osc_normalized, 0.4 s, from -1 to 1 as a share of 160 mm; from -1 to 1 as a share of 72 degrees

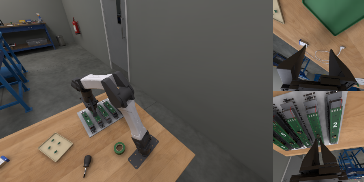R 447 -234 928, 25 -5 -97, 13 99 -1, 9. L 350 315 985, 40 -10 -91, -38 89 -26, 75. Camera -101 -63 1507, 53 -57 -63, -73 -68 0

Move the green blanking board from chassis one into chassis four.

[0.027, -0.003, -0.070, 0.010, -0.003, -0.004, 0.85, 0.000, 0.000, 0.000, 0.000, 0.000, 0.000, -1.00]
